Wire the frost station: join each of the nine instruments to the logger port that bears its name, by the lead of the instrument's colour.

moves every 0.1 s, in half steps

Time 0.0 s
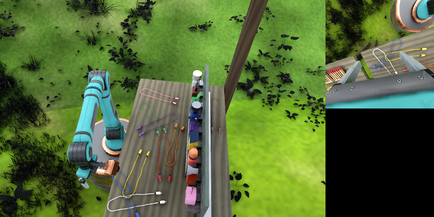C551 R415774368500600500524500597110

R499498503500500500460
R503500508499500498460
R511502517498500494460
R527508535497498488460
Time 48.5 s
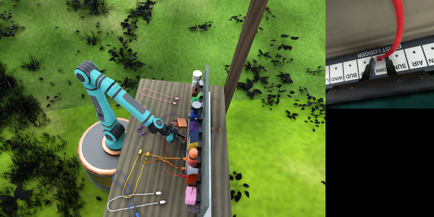C551 R540834457584554490513500599028

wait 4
R496494500
R493490500501500497500
R479480501499500498500
R467470504501500502500
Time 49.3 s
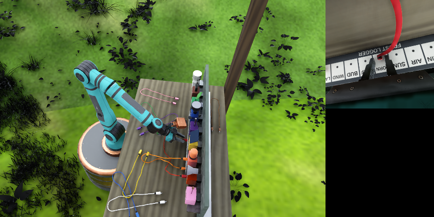C551 R539832457584553490513500599028

R448458507501500509500
R431448511501500513500
R415446512501504521500
R404444514503508524500
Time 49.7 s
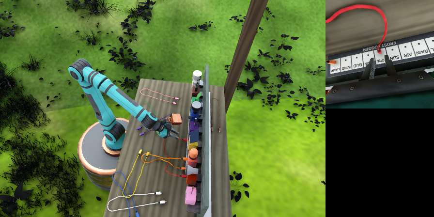C551 R527823459579560490513500599028

R405448518504518526500
R408452523504528526500
R417458527505540523500
R423462525506546520500
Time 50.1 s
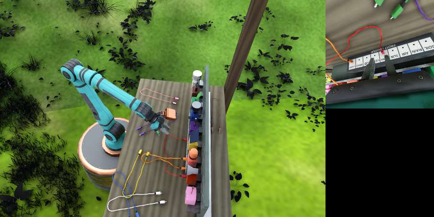C551 R511816463566572479530499595028

R429466526506548517500
R430468528507552515500
R429470531506558513500
R438480530504562507500
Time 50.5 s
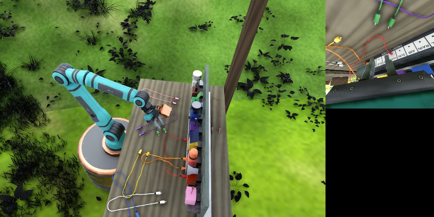C551 R499810469551578463559500581028

R452496528499564503500
R473516524492562495500
R487532525487562491500
R499540524481560489500
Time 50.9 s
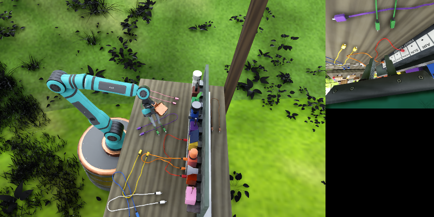C551 R494813473535575444585500553028

R502546525478558488500
R502550522475552490500
R502558518475544490500
R501562513475530494500
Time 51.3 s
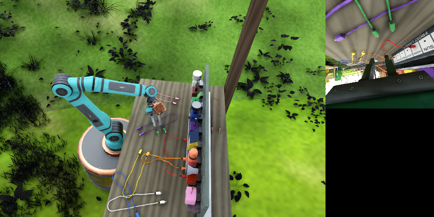C551 R494822477520562425597499525028

R501560509478520495500
R498548504482510497500
R498534501487504499500
R497518499
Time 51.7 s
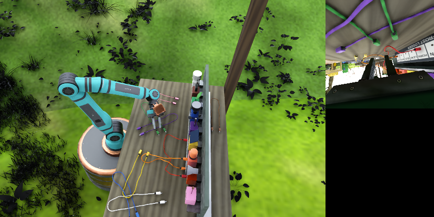C551 R494830477516553417598500519028

hold
hold
R498498501
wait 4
R499500498
hold
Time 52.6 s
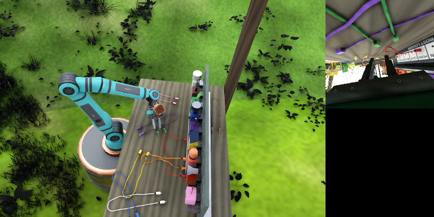C551 R494831477516553417598500520028

hold
R498498501
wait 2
R498502501
R498508501
R497522502502498499500
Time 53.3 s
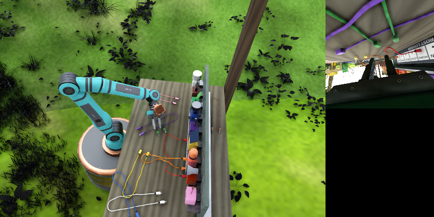C551 R494831477516553417598500520028

R497534502
R496542500502496499500
R496542500
R498534501
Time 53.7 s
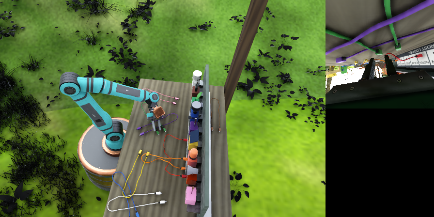C551 R494838477518554418598500521028

R498524501
R498514501
hold
hold
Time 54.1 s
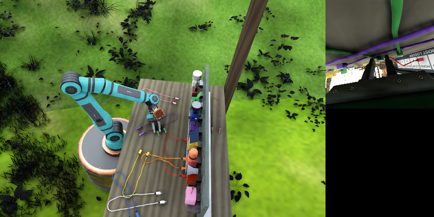C551 R494842477518554418598500521028

hold
R498498501500500500472
hold
hold
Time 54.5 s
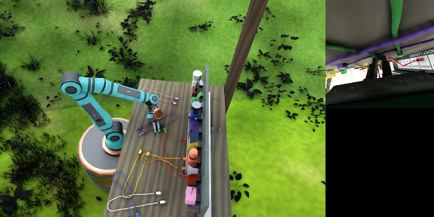C551 R494842478518554418598500521013

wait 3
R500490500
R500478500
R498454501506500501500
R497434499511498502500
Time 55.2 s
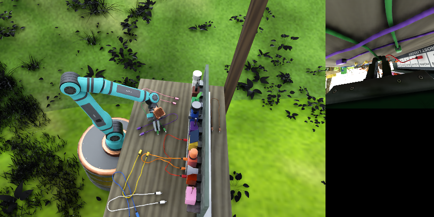C551 R494837478518556419598500521013

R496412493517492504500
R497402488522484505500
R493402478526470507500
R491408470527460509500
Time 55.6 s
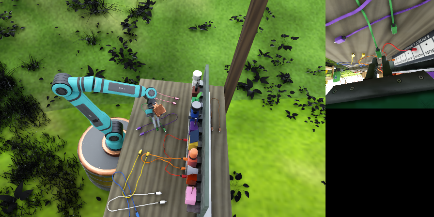C551 R494821475524567430595500532008

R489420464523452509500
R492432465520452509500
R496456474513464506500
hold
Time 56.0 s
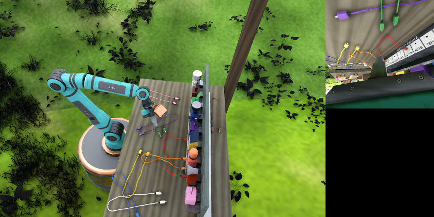C551 R492811469536576446583500555000

hold
hold
R500500500500500500528
R501506502499504498500
R503514505495508496500
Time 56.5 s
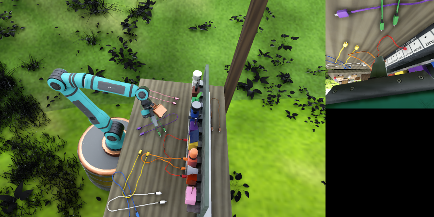C551 R492811469536576447583500556000

R506532510488514493500
R511546514483520492500
R515562519479528490500
R518568521475532487500
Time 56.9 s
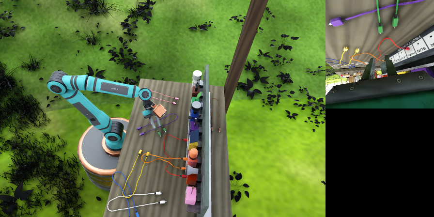C551 R494818471533570436589500546028

R518568521474532488500
R515560519475528490500
R511542514481520493500
R506526510488514496500
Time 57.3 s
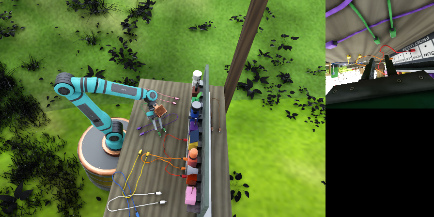C551 R497829475525557422595500530028

R502512506
hold
R498500501498500501500
hold
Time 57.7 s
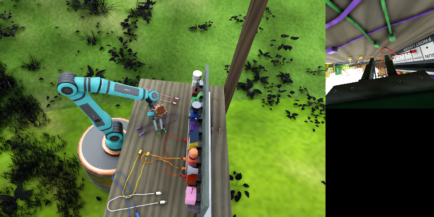C551 R497830475523555419596500527028

hold
R497506499
R496514498502498499500
R497528495502496499500
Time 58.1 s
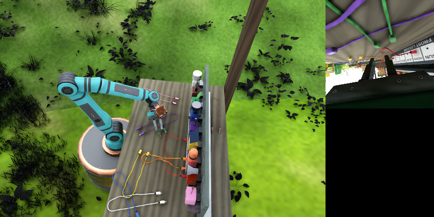C551 R497832475523554419596500528028

R497538495502494499500
R496544498500494500500
R497542499
R497532499
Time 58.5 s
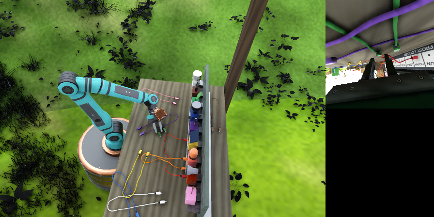C551 R497839475526555420595500531028

R497520499
R498510501
hold
hold
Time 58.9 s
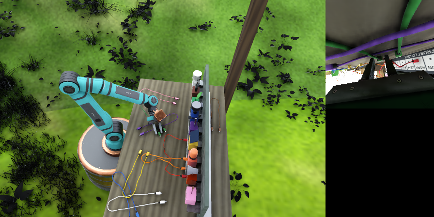C551 R497842475526555420595500531028

hold
R498498501500498500472
hold
hold
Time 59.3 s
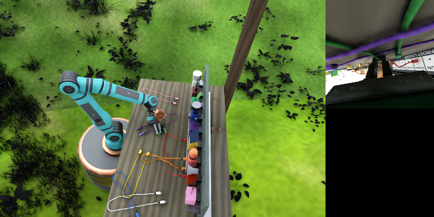C551 R497842475527555421595500532013

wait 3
R497490499
R497478499
R498454501506500501500
R497432499511500502500
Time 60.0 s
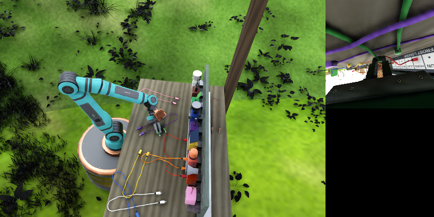C551 R497839475526555421595500532013

R492404495520498506500
R481388489527492509500
R467376481535486513500
R455374474537480514500
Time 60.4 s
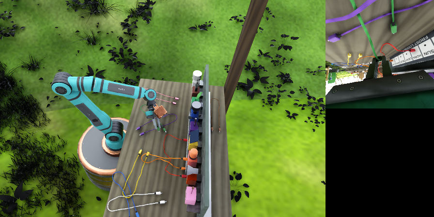C551 R495821473526568431594500535013

R451382472536476515500
R452394469531474516500
R456408469529472515500
R470426464523468514500
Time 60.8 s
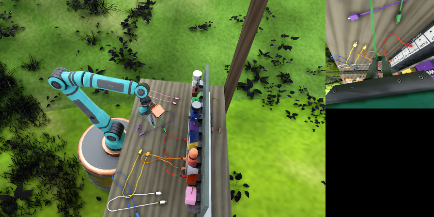C551 R486802468527583452587500549013

R492452462514460510500
R523490457502452503500
R549526457491444494500
R569554456485442484500
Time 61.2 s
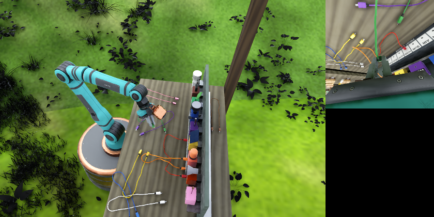C551 R488798461536586465571500571013

R579566459483440477500
R580568461485442476500
R575564464488446477500
R573562465489450476500
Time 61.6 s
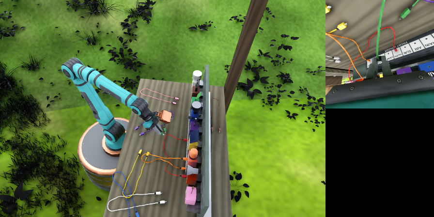C551 R502809454558577474542500591013

R574562467491454475500
R579560468493460474500
R589560472494468473500
R595556478494478473500
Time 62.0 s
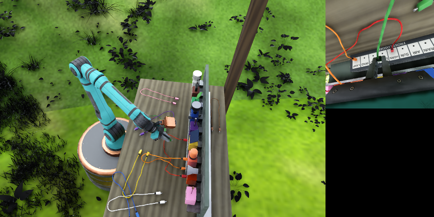C551 R516820448574567487518500598013

R598556483494488473500
R587550487497494476500
R571546493498498482500
R548536498498500489500
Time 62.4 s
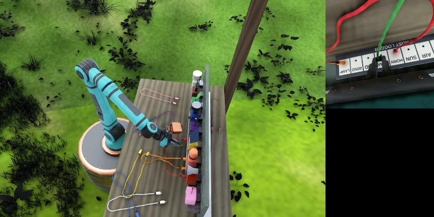C551 R532830445583555490512500599013

R528526499498500494500
R513514501
hold
hold
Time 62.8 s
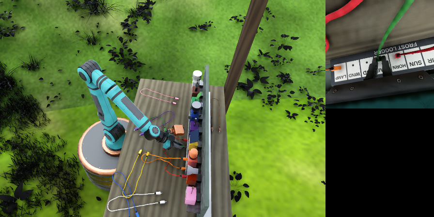C551 R535834444584553489512500599013

hold
hold
R503496501
R508496502
R513496501
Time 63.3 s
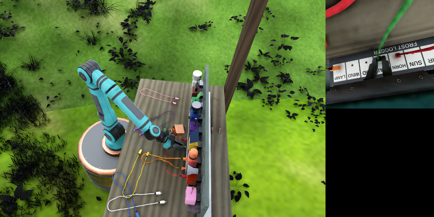C551 R536834445584553489512500599013

R513496501
R512496500
R511496498
R513498499
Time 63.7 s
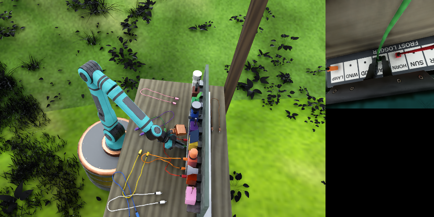C551 R538834444584553490512500599013

R515498498
R516496499
R521498499
R522498498
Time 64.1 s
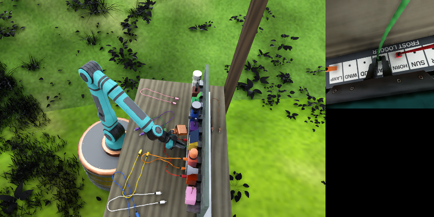C551 R540834444584554489512500599013

R522498498
R498498501500500500500
R498498501499500498500
hold
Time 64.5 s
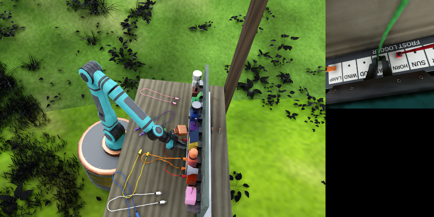C551 R540834444584554489512500599013

hold
R501498502
hold
R498498501
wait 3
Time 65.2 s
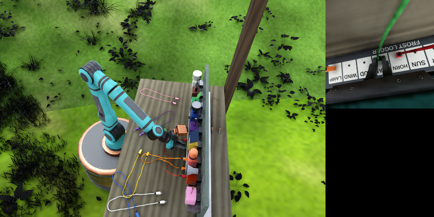C551 R540834444584554489512500599013

R498498501500500500515
hold
hold
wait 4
R496494500
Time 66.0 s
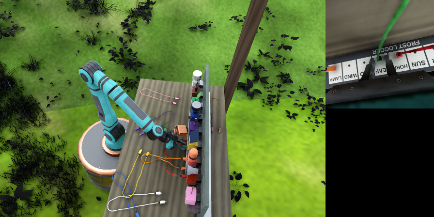C551 R540834444584554489512500599028

R492488503
R481478503
R465468505501500502500
R445456507503500508500
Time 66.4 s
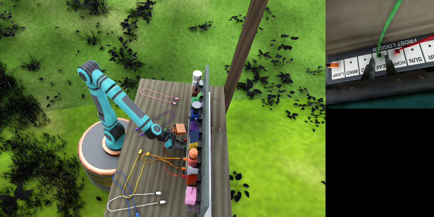C551 R536830445583554490512500599028

R425448510502500515500
R416446513502504522500
R412448518503510524500
R421458522505522523500
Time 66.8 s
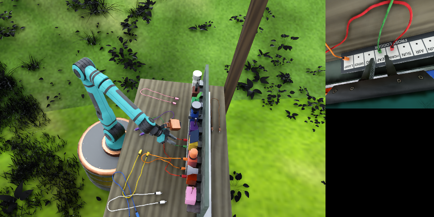C551 R522821447576564488516499599028

R435468525505532518500
R452480528501540513500
R464486530501542509500
R472490527502544506500
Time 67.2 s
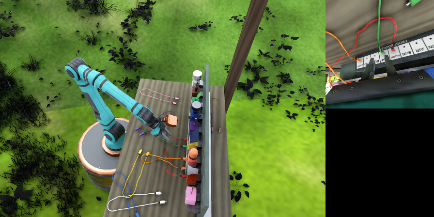C551 R514818452566570473538500593028

R477492527503544505500
R477492527503544505500
R476492529503546505500
R474490531502548503500
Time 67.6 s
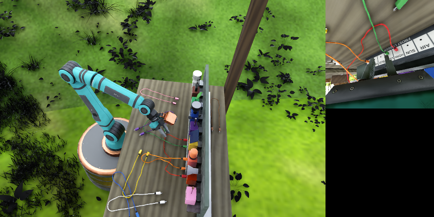C551 R510817457554573458561500579028

R471490533505556504500
R470490538505562504500
R472494546504568502500
R481500555498568501500
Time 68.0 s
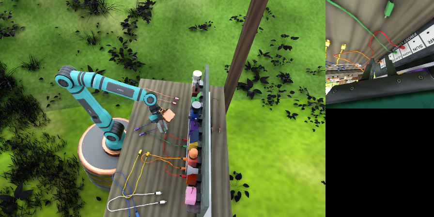C551 R505816464535575443586499551028

R493508566492564498500
R505518575486560497500
R513532577480552494500
R517546572475546494500
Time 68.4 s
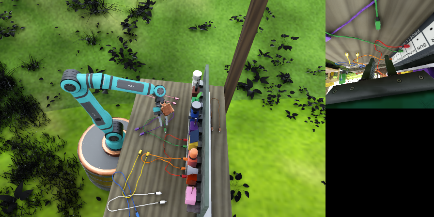C551 R506819477515568428598499519028

R515556557476534496500
R510558538478522500500
R503550519486512500500
R500538507491506501500
